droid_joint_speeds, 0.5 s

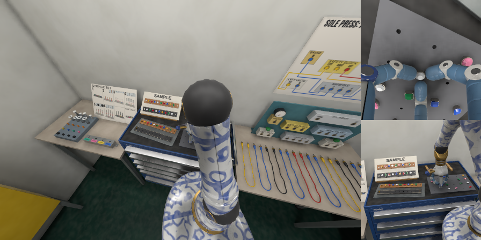R joints -33 20 -39 125 19 41 12, 421 -8 977, 0 0 -100, 86 -50 0, 15, tips 0 -15 133, 14 8 132, -14 8 132. Torso joints 582. Base. Camera 18 138 1605, 66 -11 -74, -17 -99 0

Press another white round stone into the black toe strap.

[0.00, 0.00, 0.00, 0.00, 0.00, 0.00, 0.00, 1.00, 0.000, 0.001, 0.001, -0.007, -0.005, 0.000, 0.002, -0.003, 0.001, 0.000, 0.000, 0.000, 0.000]
